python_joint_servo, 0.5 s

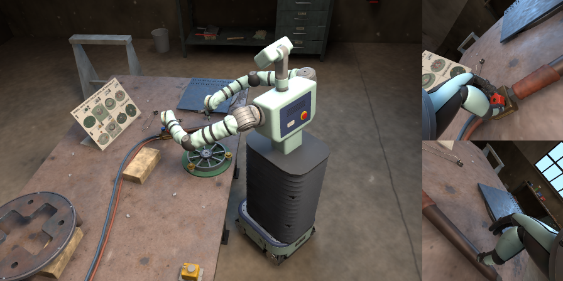R joints 93 -3 -86 59 84 -106 144, 513 134 101, 0 -1 -100, 91 -41 0, 50, tips 12 8 104, 20 70 106, 5 71 105. L joints 42 54 -29 72 77 -61 17, 614 374 62, 0 1 -100, -97 23 0, 17, tips 14 -23 104, 20 -53 106, 5 -52 105. Torso joints 230. Base. Camera -826 1068 1361, 61 -43 -67, -62 -78 -7
right.servo_j([1.629, -0.047, -1.501, 1.022, 1.470, -1.849, 2.505])
right.gripper.move(0.050)
right.move_thumb(0.012, 0.008, 0.104)
right.move_index(0.020, 0.070, 0.106)
right.move_middle(0.005, 0.071, 0.105)
left.servo_j([0.742, 0.937, -0.504, 1.265, 1.340, -1.061, 0.300])
left.gripper.move(0.017)
left.move_thumb(0.014, -0.023, 0.104)
left.move_index(0.020, -0.053, 0.106)
left.move_middle(0.005, -0.052, 0.105)
torso.move(0.230)
base.move(0.000, 0.000, 0.000)

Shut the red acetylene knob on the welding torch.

right.servo_j([1.630, -0.046, -1.501, 1.024, 1.471, -1.851, 2.507])
right.gripper.move(0.051)
left.servo_j([0.945, 0.808, -0.419, 0.738, 1.963, -1.455, -0.788])
left.gripper.move(0.001)
left.move_thumb(0.013, -0.044, 0.097)
left.move_index(0.018, -0.041, 0.102)
left.move_middle(0.005, -0.042, 0.100)
